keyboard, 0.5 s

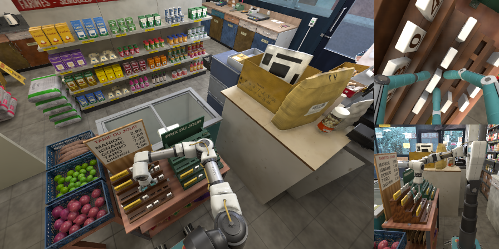R -264 1049 362, -7 99 11, 51 13 -85, 29, tips 0 -20 200, 18 11 200, -18 10 199. Base. Camera 1184, 0 76 65, 100 0 0

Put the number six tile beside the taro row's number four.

> x28 thumb 0 10 0 index -11 -6 0 middle 10 -6 0
